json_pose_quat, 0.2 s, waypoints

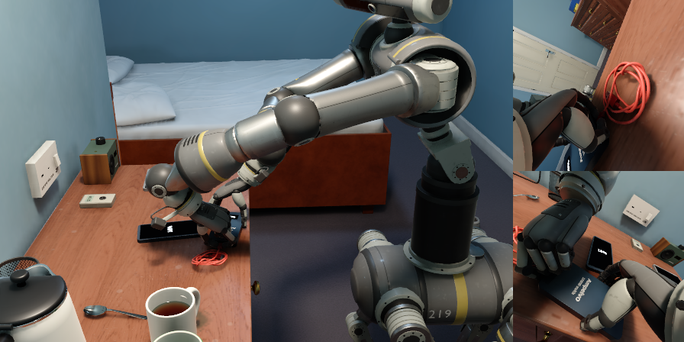R 621 201 15, 4 22 -97, 99 -15 1, 60, tips 10 0 104, 17 72 105, 2 72 105, -11 72 102, -24 72 92. L 636 280 4, -11 -31 -94, 95 -30 -1, 0, tips 19 -34 89, 15 -53 93, 5 -38 53, -9 -36 47, -18 -35 43. Camera 561 1329 653, -1 -91 -41, -100 2 -2
{"right": {"position": [0.621, 0.201, 0.015], "rotation": [0.072, -0.752, -0.649, -0.088], "gripper": 0.060, "thumb": [0.010, 0.000, 0.104], "index": [0.017, 0.072, 0.105], "middle": [0.002, 0.072, 0.105], "ring": [-0.011, 0.072, 0.102], "little": [-0.024, 0.072, 0.092]}, "left": {"position": [0.636, 0.280, 0.004], "rotation": [0.094, 0.793, 0.585, -0.138], "gripper": 0.000, "thumb": [0.019, -0.034, 0.089], "index": [0.015, -0.053, 0.093], "middle": [0.005, -0.038, 0.053], "ring": [-0.009, -0.036, 0.047], "little": [-0.018, -0.035, 0.043]}}

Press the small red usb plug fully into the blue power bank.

{"right": {"position": [0.619, 0.208, 0.015], "rotation": [0.076, -0.752, -0.650, -0.085], "gripper": 0.045, "thumb": [0.015, 0.042, 0.097], "index": [0.018, 0.050, 0.102], "middle": [0.004, 0.061, 0.104], "ring": [-0.010, 0.067, 0.102], "little": [-0.023, 0.070, 0.092]}, "left": {"position": [0.636, 0.271, 0.003], "rotation": [0.097, 0.793, 0.585, -0.140], "thumb": [0.019, -0.056, 0.070], "index": [0.023, -0.020, 0.066]}}
